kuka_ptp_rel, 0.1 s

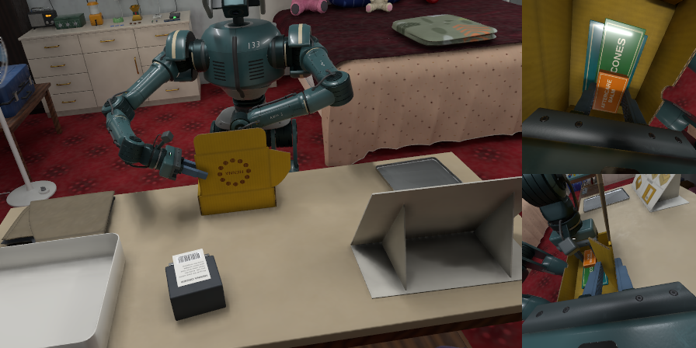R joints 65 33 -68 70 128 -73 -80, 517 -55 952, -21 85 -47, 97 24 0, 22. L joints 85 23 -104 101 81 -76 4, 411 48 845, 1 0 -100, -97 -23 -1, 44. Torso joints 387. Base. Camera 1601 301 1593, -85 -15 -51, -12 99 -8

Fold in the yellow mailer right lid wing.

R: PTP_REL {A1 0.04, A2 -0.07, A3 0.01, A4 -0.16, A5 -0.01, A6 -0.10, A7 -0.07}
R: GRIP(11.8)
L: GRIP(41.7)
